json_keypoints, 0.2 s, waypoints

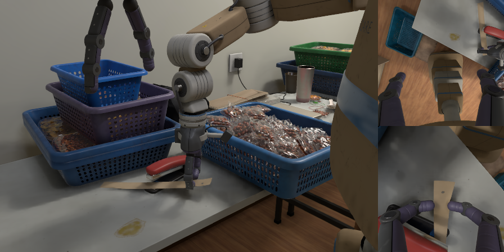R 403 -205 25, 0 0 -100, -18 98 0, 20, tips 0 -19 130, 0 18 131. L 406 50 337, 0 0 -100, 0 -100 0, 126, tips 0 75 146, 0 -74 147. Camera 133 472 433, 36 -87 -34, -93 -38 -1
{"right": {"points": [402.9, -204.8, 144.8, 406.4, -224.7, 24.9, 399.0, -185.0, 24.8], "thumb": [0.0, -18.6, 129.9], "index": [0.0, 18.4, 131.3]}, "left": {"points": [406.3, 49.7, 456.6, 406.1, -23.3, 336.5, 406.3, 122.8, 336.6], "thumb": [0.0, 74.6, 146.0], "index": [0.0, -74.1, 146.5]}}

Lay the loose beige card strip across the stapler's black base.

{"right": {"points": [403.7, -207.6, 132.2, 407.1, -226.4, 12.2, 400.3, -189.2, 12.2], "thumb": [0.0, -16.6, 129.2], "index": [0.0, 16.3, 130.1]}, "left": {"points": [406.3, 49.9, 456.5, 406.1, -23.0, 336.5, 406.3, 123.1, 336.6]}}
